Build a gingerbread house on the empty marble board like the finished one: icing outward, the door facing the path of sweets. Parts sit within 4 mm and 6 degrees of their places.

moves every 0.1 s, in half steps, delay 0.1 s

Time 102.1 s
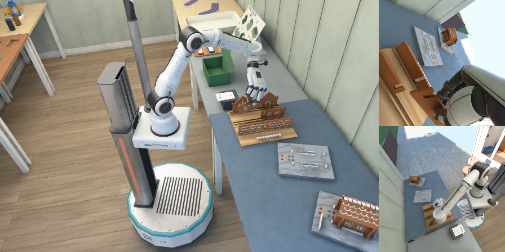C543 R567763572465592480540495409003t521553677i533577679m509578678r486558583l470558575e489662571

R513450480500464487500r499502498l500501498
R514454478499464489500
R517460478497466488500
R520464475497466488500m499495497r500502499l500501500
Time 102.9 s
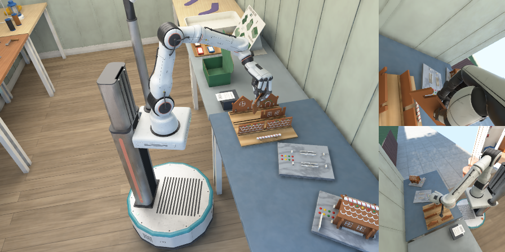C543 R577747561494594466580484443003t521553677i533577679m509578677r486561580l468560572e466649559

R527484465493464492500
R529488462493466492500
R532492459495464494500
R534496456495464494500
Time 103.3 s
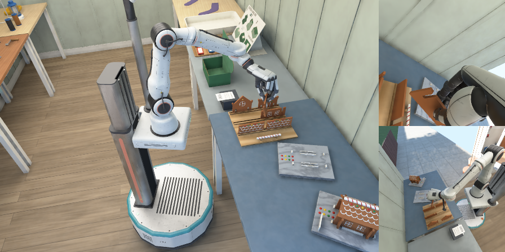C543 R584744553508592462592478467003t521553677i533577679m509578677r486561580l468560572e459647554

R535498454494464495500
R537502455492464497500
R539506452492464497500
R541512451494464498500
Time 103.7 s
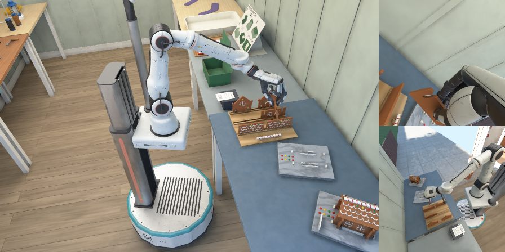C543 R593745544520590461597476495003t521553677i533577679m509578677r486561580l468560572e457646551

R539514449494464498500
R540516448496464499500
R539518449496464502500
R541520451496464502500
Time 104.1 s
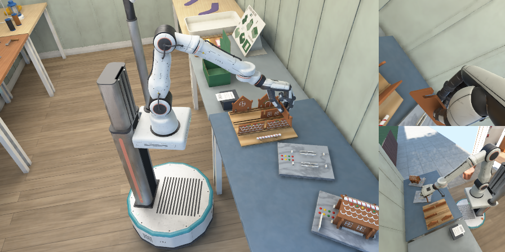C543 R603749534530588464595478523003t521553677i533577679m509578677r486561580l468560572e461647548

R543518450496464502500
R541518451496464502500
R538522451496464502500
R538526454497464500500
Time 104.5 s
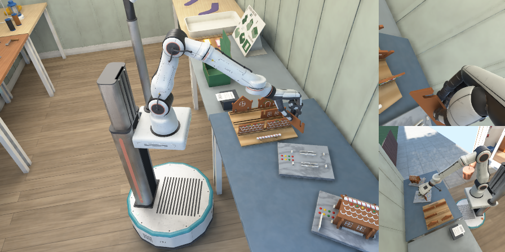C543 R612754525537588470585481549003t521553677i533577679m509578677r486561580l468560572e472650543

R537530455497464500500
R534530456496464502500
R532530459496464502500
R529532462497464500500
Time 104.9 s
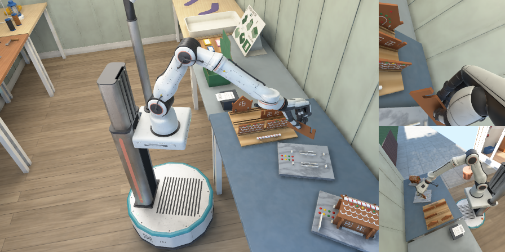C543 R620761516542588478569485571003t521553677i533577679m509578677r486561580l468560572e486657534

R528536464496464499500
R526536467496464499500
R524536468493466500500
R520536470493466500500
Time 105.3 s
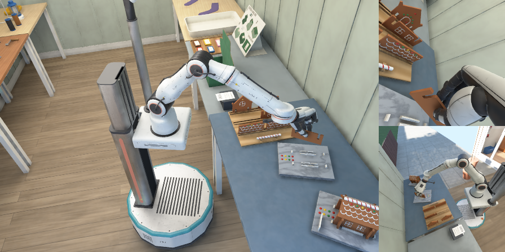C543 R627769509547588487546488588003t521553677i533577679m509578677r486561580l468560572e498668524

R520538475493466500500
R517538478491466498500
R512532484493472500500
R506522489496482499500
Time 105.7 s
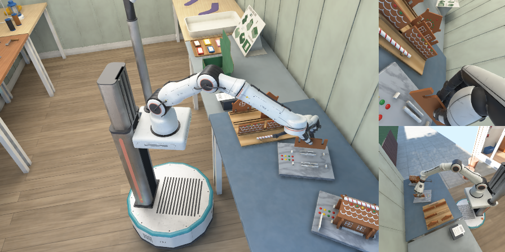C543 R631777504549587494521494598003t521553677i533577679m509578677r486561580l468560572e509682517

R502510494497490498500
R500502500498498499500
hold
R499496502t503510497m500496498r500500499
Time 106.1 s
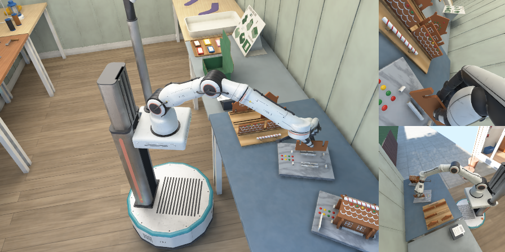C543 R632780503550586496515496599003t521553677i533577679m509578677r486561580l468560572e512688515

hold
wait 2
R498496503
hold
hold
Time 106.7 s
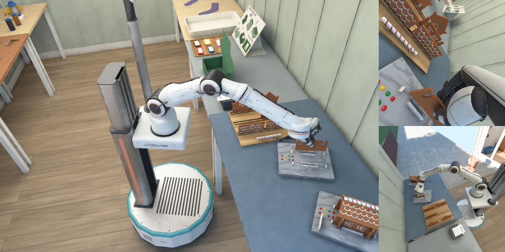C543 R632779503550586496516496599003t521553677i533577679m509578678r486561579l468560572e512688515

hold
hold
R497502500500500503500
R496506499501500506500
R494508501502502507500
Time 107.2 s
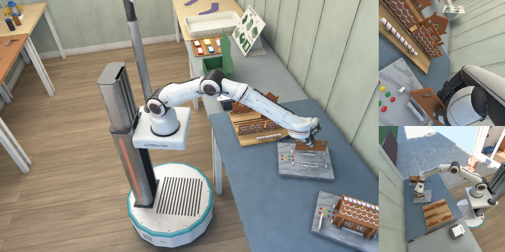C543 R632780504549587496516496599003t521553677i533577679m509578678r486561579l468560572e512688515

R494506501501502506500
R494506501
R497508500
R497508500
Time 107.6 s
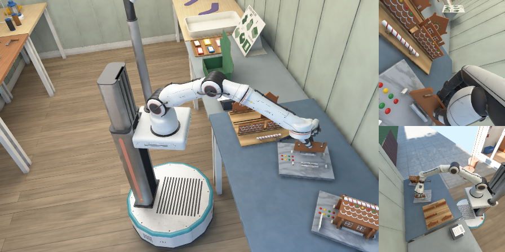C543 R631782504546589496517496599003t521553677i533577679m509578678r486561579l468560572e513689515

R498508499
R498506499
R499508502
R499508502
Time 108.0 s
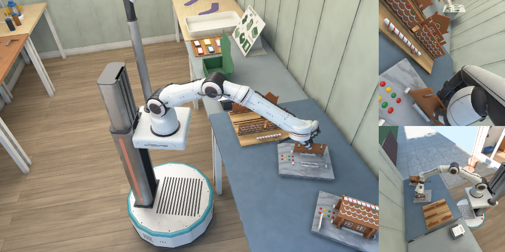C543 R631784503546589496517496599003t521553677i533577679m509578678r486561579l468560572e513690514

R499508502
R497506500
R498510499
R500512500
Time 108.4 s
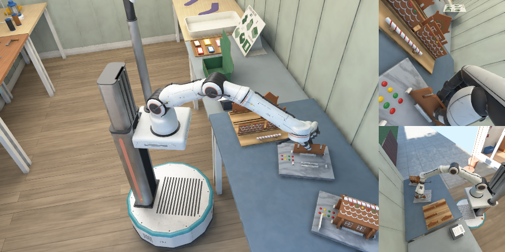C543 R631786504546589496517496599003t522553677i533577679m509578677r486561579l468560572e514691514

R499498502
R500498500
hold
R500498500t501509497i499493497m499496499
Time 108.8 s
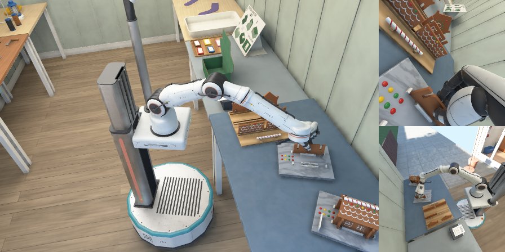C543 R631786504546589496517496599003t522553677i533577679m509578677r486561579l468560572e514691514

hold
hold
hold
R501494498502502504500
R503490500502502507500
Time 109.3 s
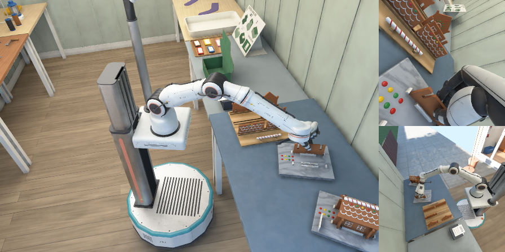C543 R631786504546589496517496599003t522553676i534577678m509578678r486561579l468560572e514691514

R503492500502502507500
hold
R497498500
R497502500
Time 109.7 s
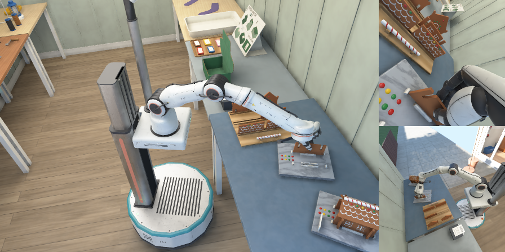C543 R632785503542591497518495598004t522553676i534577678m509578678r486561579l468560572e515693514

R497506500
R497508500
R497508500
R500508500
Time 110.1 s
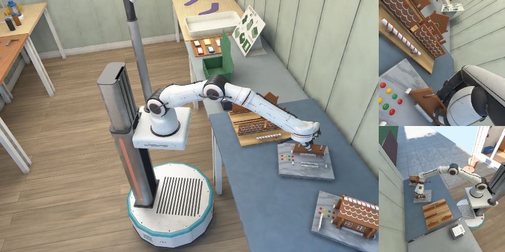C543 R631787504542591497518495598004t521553676i534577678m508578678r486561579l468560572e515693514

R500506500
hold
R499498502
hold
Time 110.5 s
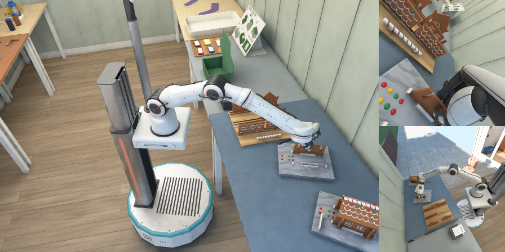C543 R631787503542591497518495598003t521553676i534577678m508578678r486561579l468560572e515694514

hold
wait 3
R498498499t501506499i499496499m500497499
Rt500501500i500499500m500499500
R497494500t500499500i500501500m500501500
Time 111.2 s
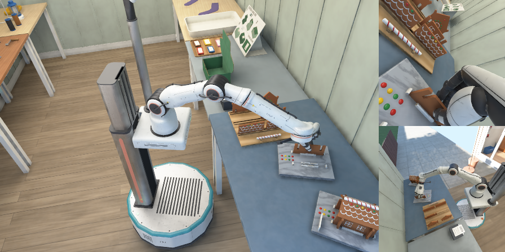C543 R631787504542591497518495598004t522552676i534577678m509578678r486561579l468560572e515694514

R499492502t500499500i500501500m500502500
Rt500499500i500502500m500502500
Rt500498500i500503500m500503500
Rt500493500i500509500m500507500r500499502l500499502
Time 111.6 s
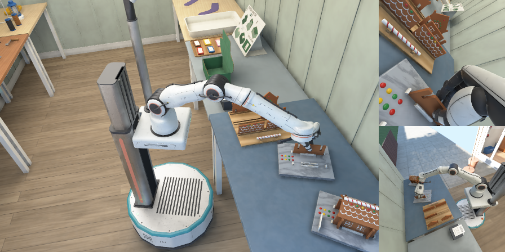C543 R631786504542591497518495598008t521551677i534579679m509580678r486561579l468560572e515693514

Rt500492500i500511500m500509500r500495505l501497507
Rt500495500m500507500r500499507l501498505
Rr500499505l501498507
R497496500r500500503l501499505
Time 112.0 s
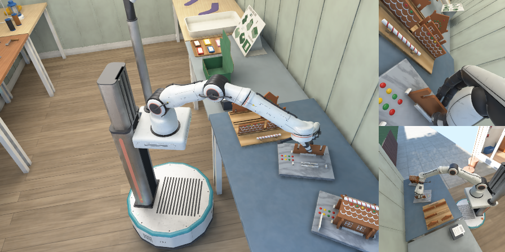C543 R631786504542591497518495598025t521543677i534590679m509589678r486558585l469557578e515693514

R497480500t500494500i499505500m500506500r500500503l501498504
R497462500r500500503l501500502
R499448502r500500503l501500502
R495448506500498500500r500500503
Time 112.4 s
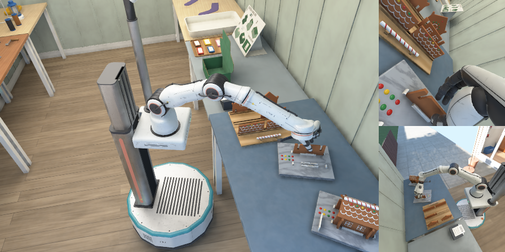C543 R631782503542591497518495598035t521538677i533594679m509594678r486558589l470555583e514692514

R483458532501496498500r500500503
R468468558504492495500
R456478580506488489500r500499502
R452482589508488486500
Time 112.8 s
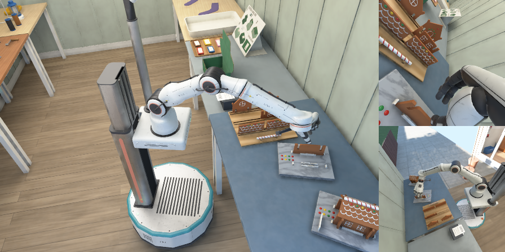C543 R628773510544590499515494599037t521537677i533595679m509596678r486558593l470556584e510683518

R449488592507488485500
R449492592505488484500
R448496597504488485500
R447496595502488484500
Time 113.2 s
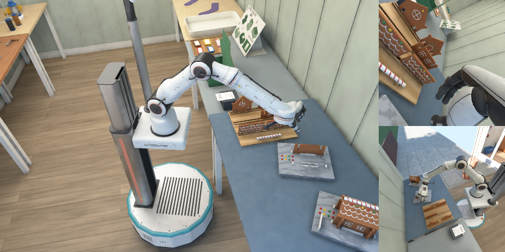C543 R618770530555584506506489599037t521537677i533595679m509596678r486557594l470556584e500670526

R448498597501486483500
R448500594499486484500
R450502595497488485500
R450502595495488484500
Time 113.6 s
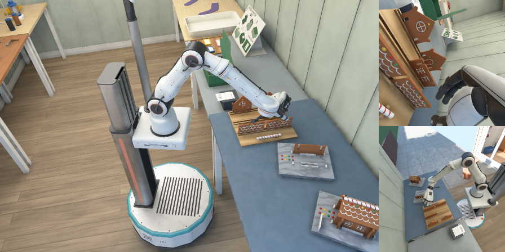C543 R608770552564576511495489599037t521537677i533595679m509596678r486557594l470556584e492661534

R450508595495486484500
R450512591494484485500
R461514571497486490500
R472514549500490497500
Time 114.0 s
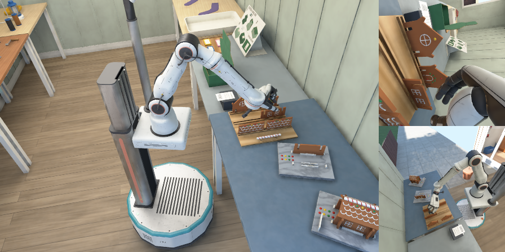C543 R598771572572568513485496599037t521537677i533595679m509596678r486557594l470556584e485656542

R486508522
R495502506
R498498499
hold
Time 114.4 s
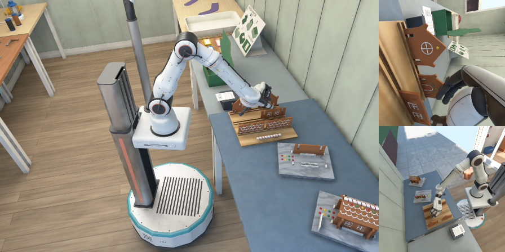C543 R594774579572567516481497598037t521537677i533595679m509596678r486557594l470556584e484655544

hold
hold
hold
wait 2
R506518495t500506500i500493500m500495500
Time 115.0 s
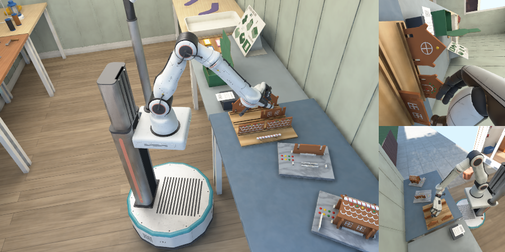C543 R594774579572568516481496598037t521537677i533595679m509596678r486557594l470556584e485656544

R515536494501500498500
R518548496t500505500i500493499m500495500
R516548499t500505500i500493499m500495500
R513542503t500504500i500494500m500495500
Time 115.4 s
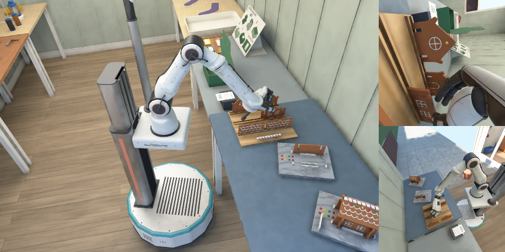C543 R598782579572567517481496598024t521543677i533587678m509590678r486557594l470556584e491659543

R510534503t500505500i500495500m500495500
R509524502t500505500i500495500m500495500
R506516499t500505500i500495500m500495500
Rt500505500i500495500m500494500
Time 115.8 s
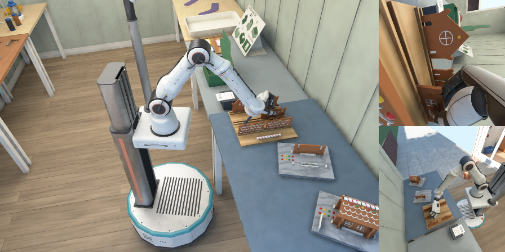C543 R601789579572567517481496598011t522549677i533580678m509583678r486557594l470556584e498664543

R498500499t500505500i500494500m500494500
Rt500500499i500500499m500494500
Rt500503499i500497499m500499499
Rt500507498i499496499m500499499r500500499l500500499
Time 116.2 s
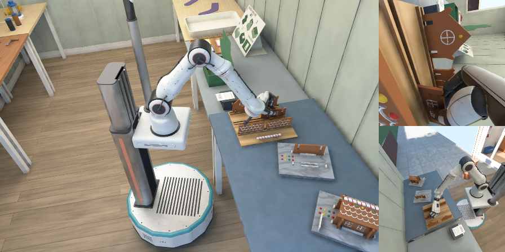C543 R601790579572567517481496598006t522550677i534578678m509577679r486557594l470556584e499665543

Rt501512497i499494498m500498498r500500496l500500496
R497496500t501513497i498493498m500496498l501500496
R498486499t501512497r500500496l501501496
R497472498t501511497r500500496l501501496
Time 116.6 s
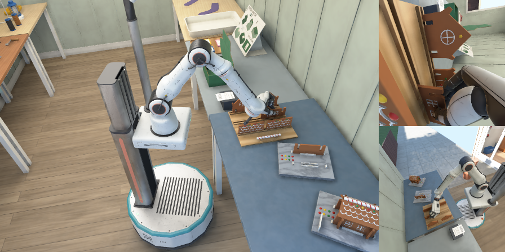C543 R601789579572567517481496598003t522553677i534578679m509578678r486557590l470556581e499665543

R497454498i499492497r500500496
R498440496r500501496l500501497
R502432484500502497500r500501496l500501497
R506430469500502493500
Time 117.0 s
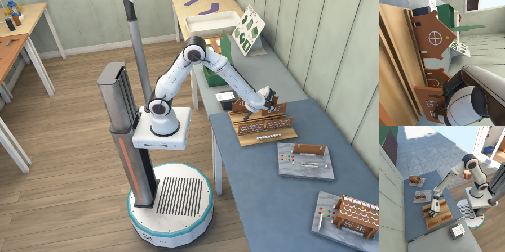C543 R601779579573567516481496598003t521553677i535577679m509578678r487557585l470557576e493661543

R511432450500504493500i498494498m499494498r499501496l500501497
R516434434500508493500
R519440423500510493500
R521448417501510496500m500495497r500502499l500501499
